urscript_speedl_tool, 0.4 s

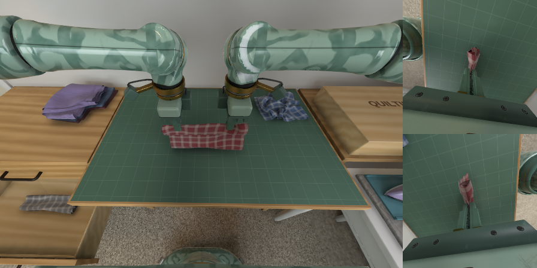R 84 327 295, -1 100 4, -1 4 -100, 3. L -69 329 292, 1 100 3, 1 -3 100, 3. Base. Head 0 52. Camera 1282, 0 78 62, 100 0 0

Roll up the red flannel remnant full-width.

speedl(in_tool([-0.001, 0.052, -0.050, 0.05, 0.01, 0.00]), a=5) # right
rq_move(255) # right
speedl(in_tool([0.001, -0.053, -0.049, -0.06, 0.00, 0.00]), a=5) # left
rq_move(241) # left
set_base([0.000, 0.000, 0.000])
set_head([0.00, 0.00])
